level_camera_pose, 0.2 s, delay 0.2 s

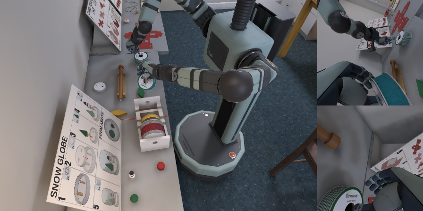R -136 767 1033, 24 94 25, -84 7 53, 39, tips 12 13 105, 18 65 106, 3 65 105, -10 65 102. L -67 679 734, -50 85 15, 43 39 -81, 24, tips 12 -20 104, 18 -58 106, 3 -56 105, -10 -51 102. Base. Camera 839, 0 77 63, 100 0 0
R466692508524594525416507553039t500500500i500500500m500500500r500500500 L483670433450585515543539419024t500500500i500500500m500500500r500500500 B500500500

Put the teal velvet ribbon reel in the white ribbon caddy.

Rm500499500 L483664421465590525572543445009t501494499i499506499m500502499
